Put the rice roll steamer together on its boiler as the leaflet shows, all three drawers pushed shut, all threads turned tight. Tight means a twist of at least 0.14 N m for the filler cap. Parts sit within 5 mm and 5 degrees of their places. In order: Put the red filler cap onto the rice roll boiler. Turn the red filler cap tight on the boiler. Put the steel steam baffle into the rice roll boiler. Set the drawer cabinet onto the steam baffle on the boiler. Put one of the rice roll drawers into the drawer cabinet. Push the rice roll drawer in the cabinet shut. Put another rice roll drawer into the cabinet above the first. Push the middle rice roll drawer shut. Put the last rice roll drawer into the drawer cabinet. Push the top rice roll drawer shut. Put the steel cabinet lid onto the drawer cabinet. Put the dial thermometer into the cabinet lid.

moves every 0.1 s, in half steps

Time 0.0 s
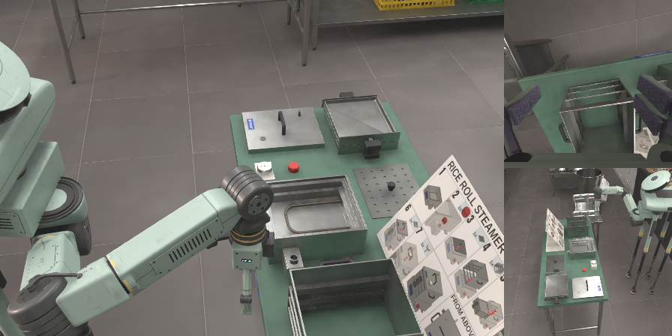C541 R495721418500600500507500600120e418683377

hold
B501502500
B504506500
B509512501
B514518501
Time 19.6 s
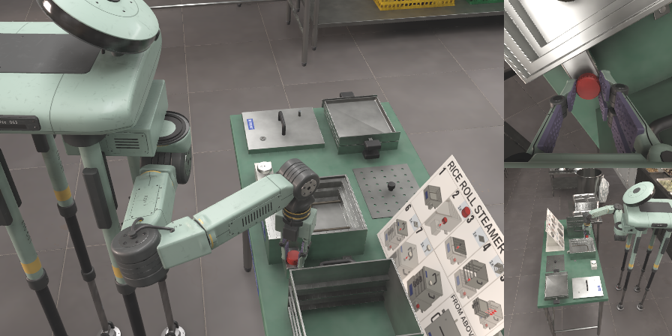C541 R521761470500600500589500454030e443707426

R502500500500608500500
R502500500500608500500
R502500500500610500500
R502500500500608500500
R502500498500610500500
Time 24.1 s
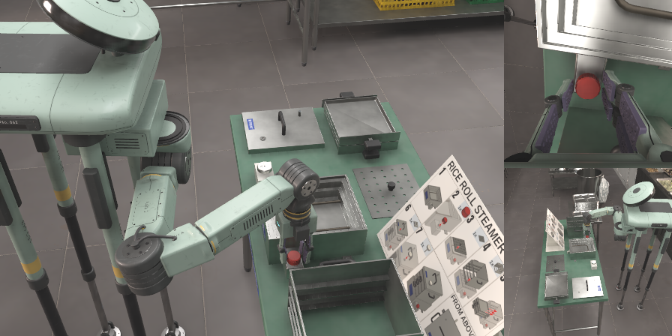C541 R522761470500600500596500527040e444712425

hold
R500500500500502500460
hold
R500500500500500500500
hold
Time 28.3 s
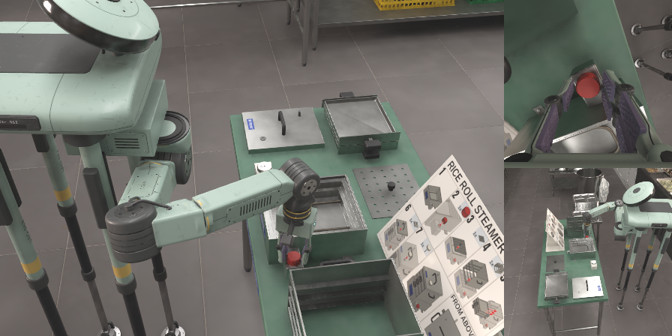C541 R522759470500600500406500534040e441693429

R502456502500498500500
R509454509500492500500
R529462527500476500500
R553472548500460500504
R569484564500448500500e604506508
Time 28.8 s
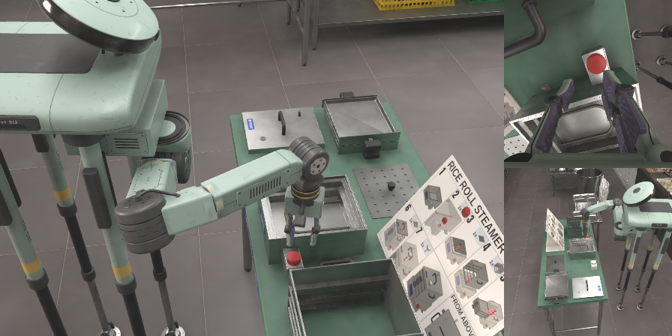C541 R528749476500600500402500517041e450689431

R576492573500442500500
R578496577500440500500
R577496581500440498500
R575500581500442498500
R577500579500442498500
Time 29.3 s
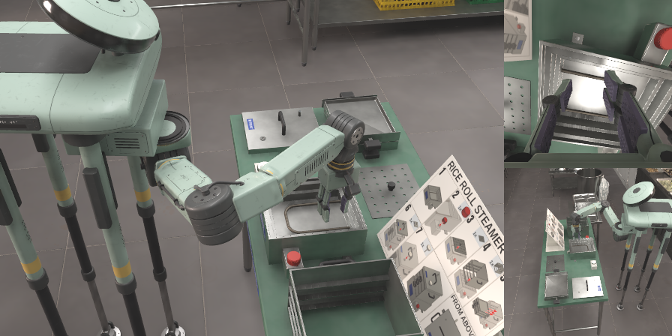C541 R549747498499600500408499461044e482692439

R577500579500442498500
R575502581500442498500
R579508584500440498500
R577514579500442498500
R575520579502442498500
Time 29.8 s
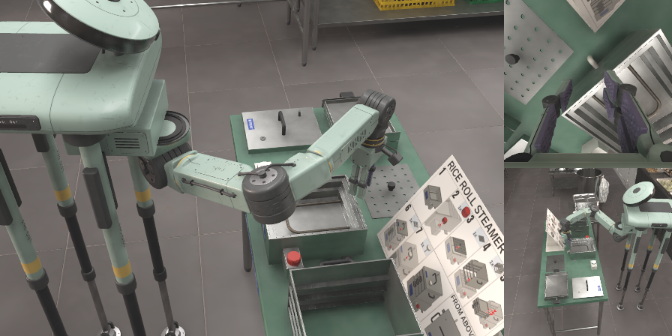C541 R571748520499600499443499418044e508696457

R575524579502440498500
R574530577500442498500
R574532577500444496500
R570536572500446496500
R563536566500450498500
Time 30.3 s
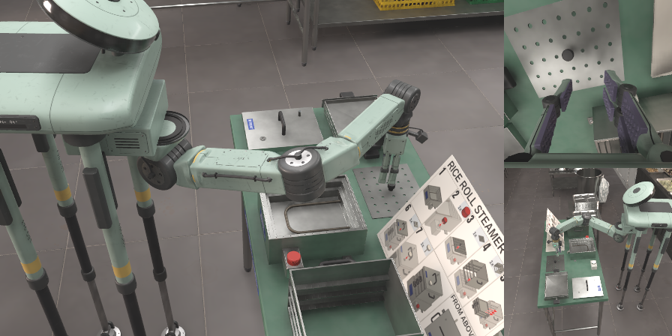C541 R591756542499600500495500400044e525704481

R543534545500466498500
R526526523500482496500
R511514507
hold
hold
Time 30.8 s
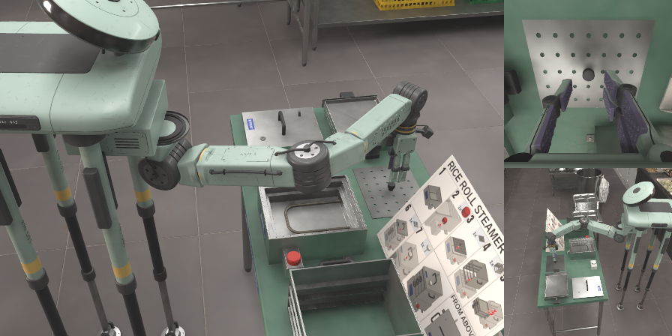C541 R598762549500600500512500401044e529708490

R500500498500500500500
hold
hold
R500512500
R500524500
R500538498
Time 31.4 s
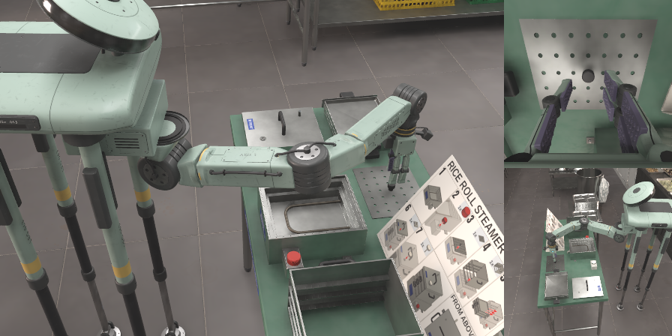C541 R598765548500600500512500401044e529709490

R500546498
R500546500
R500536500
R500524500
R500514500
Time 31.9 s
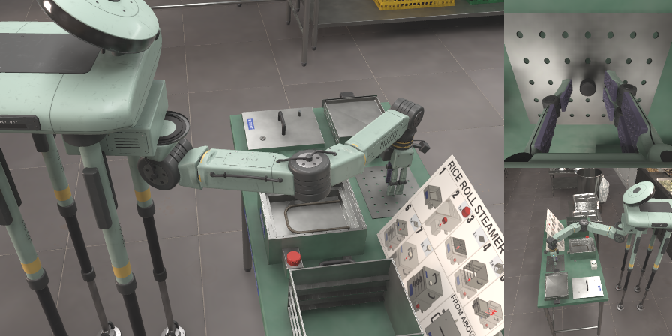C541 R598775548500600500512500401044e530714489

hold
hold
R500500500500500500460
R500500500500500500460
R500500500500500500460
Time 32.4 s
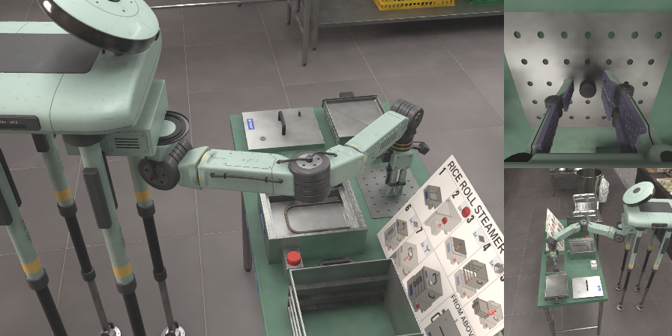C541 R598776548500600500512500401036e530714489

R500500500500500500464
hold
hold
hold
hold
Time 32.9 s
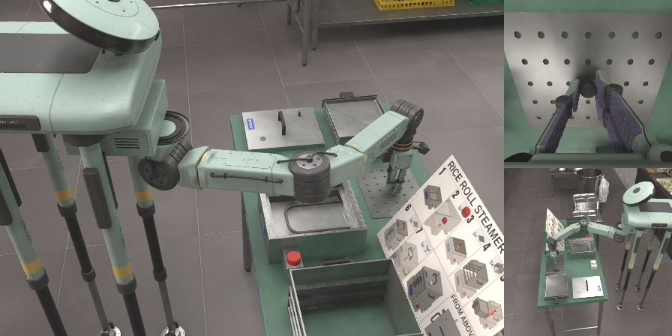C541 R598776548500600500512500401020e530714489

hold
hold
R500484500
R500466500
R494438497500494500500
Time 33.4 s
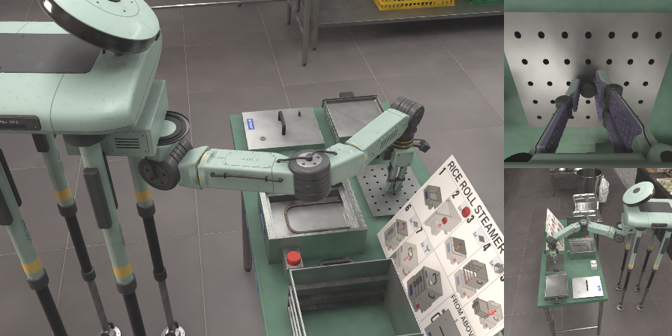C541 R598773548500600500512500401020e530713489

R483416492500488500500
R468404484500478500500e483460472
R454406477500466500500
R438420465500456500500
R423438453500446502500
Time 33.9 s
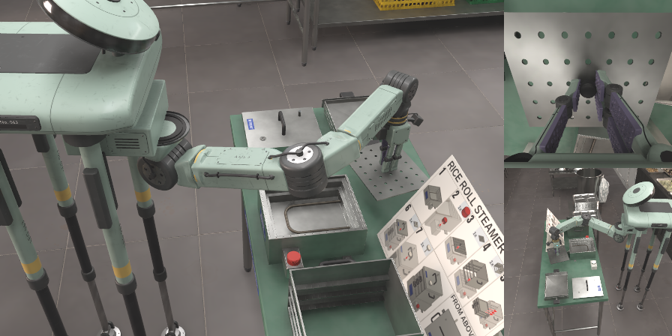C541 R588749543501600500537499407020e524702479

R410460445500440502500
R408480443500438502500
R404496439500434502500
R404504439500432504500e435494420
R406510439500432504500e430494426
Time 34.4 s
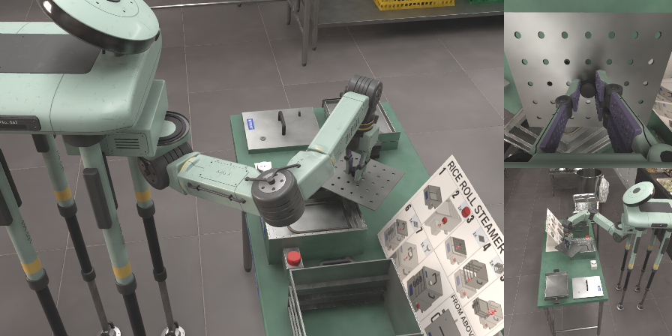C541 R565744529502600500580499440020e508700456

R402512438500432502500
R404514439500432502500e421510431
R412514442500434504500e418500440
R425518453500444504500
R445522468500462502500
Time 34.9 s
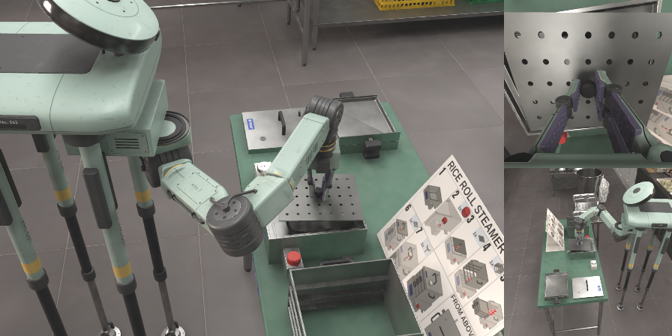C541 R538748512501600500600499503020e487702438

R474522483500480502500
R493520493
R500512500
hold
hold
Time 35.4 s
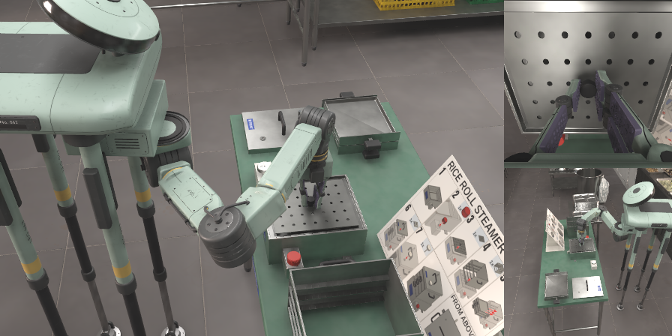C541 R534753510500600500599500512020e484706436

hold
R498500500
R498502500
R498504500
R500506500
R500508500
